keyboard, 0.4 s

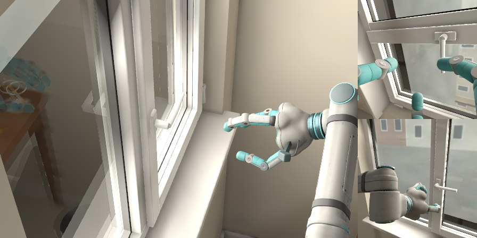R 140 1019 999, -84 45 30, -14 -72 68, 75, tips 0 -47 179, 41 24 179, -41 24 179. Camera 2437, 0 69 72, 100 1 0

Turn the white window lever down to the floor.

> a1 r5 w7 i14 q7 j4
